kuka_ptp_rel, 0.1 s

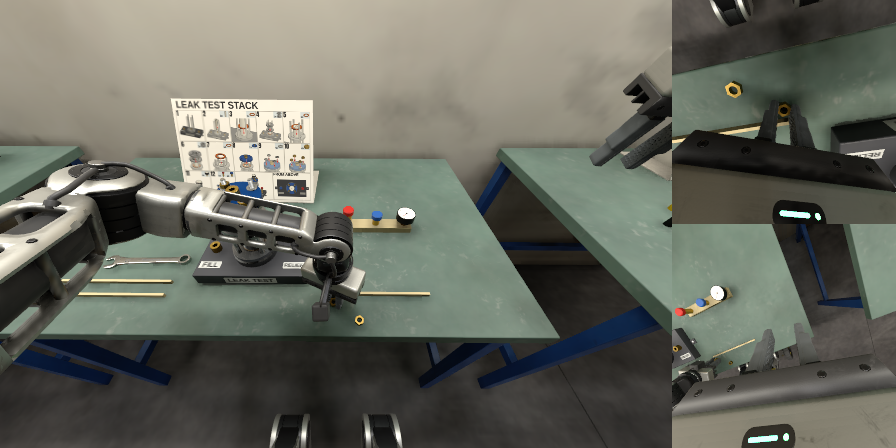R joints 117 78 -88 108 95 -104 -138, 401 -390 1125, 25 -5 -97, -20 -98 0, 29. L joints 79 16 -105 105 -105 76 -113, 341 5 815, -1 0 -100, 42 91 0, 17. Torso joints 407. Base. Head 0 46. Camera 121 0 1281, 70 0 -72, 0 -100 0

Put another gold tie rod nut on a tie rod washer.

L: PTP_REL {A1 0.87, A2 0.63, A3 0.78, A4 0.96, A5 0.93, A6 0.80, A7 1.20}
L: GRIP(13.2)
